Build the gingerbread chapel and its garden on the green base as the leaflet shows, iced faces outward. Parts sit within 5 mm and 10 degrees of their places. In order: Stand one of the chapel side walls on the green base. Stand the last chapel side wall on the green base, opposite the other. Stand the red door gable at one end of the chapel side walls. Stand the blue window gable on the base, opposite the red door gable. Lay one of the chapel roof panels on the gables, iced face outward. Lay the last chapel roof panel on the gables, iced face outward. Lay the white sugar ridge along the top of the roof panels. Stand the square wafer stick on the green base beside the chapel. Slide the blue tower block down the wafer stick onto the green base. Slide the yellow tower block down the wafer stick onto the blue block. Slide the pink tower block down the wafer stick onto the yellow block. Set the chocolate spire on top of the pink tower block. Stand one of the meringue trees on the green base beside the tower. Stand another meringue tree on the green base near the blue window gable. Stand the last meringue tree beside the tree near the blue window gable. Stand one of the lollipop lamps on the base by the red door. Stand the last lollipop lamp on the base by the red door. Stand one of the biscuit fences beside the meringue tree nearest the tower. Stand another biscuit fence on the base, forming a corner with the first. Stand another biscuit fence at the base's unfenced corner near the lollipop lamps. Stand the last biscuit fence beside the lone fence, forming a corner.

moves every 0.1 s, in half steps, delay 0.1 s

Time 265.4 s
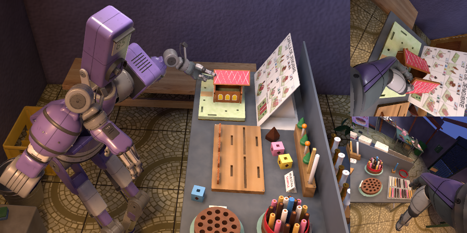C542 R457720453500600500582500443096t515488623i521606624m504606625r487607622e387723444 L536800659591509460485417446002t515464625i524446625m506447625r490457555e424807641

L494512501500498500500
L500500500
hold
hold
L500504502i497511495m499509496
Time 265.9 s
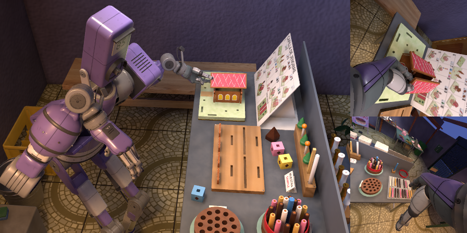C542 R457720453500600500582500443096t515488623i521606624m504606625r487607622e387723444 L534805661592510462486417446002t515464625i524446625m506447625r490457555e421808638

L501508506500502502500
L502508508502502501500
L502508508
L501510506
L501510506502500501500
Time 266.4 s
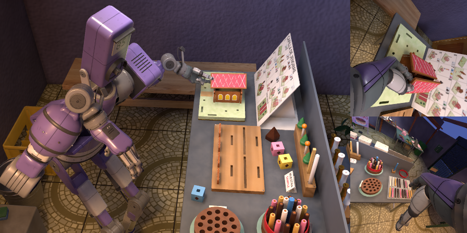C542 R457720453500600500582500443096t515488623i521606624m504606625r487607622e387723444 L534806662591511461487417445002t515464625i524447625m506447625r490457555e421807639

L500508506
L499508504
L500510502
L500510500
L500510498
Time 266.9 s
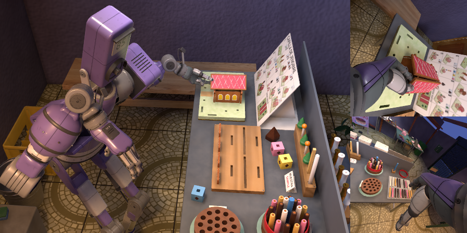C542 R457720453500600500582500443096t515488623i521606624m504606625r487607622e387723444 L534809663591512461487418444002t515464625i524447625m506447625r490457555e421808639

L500508494
L500506494
hold
hold
L500500500
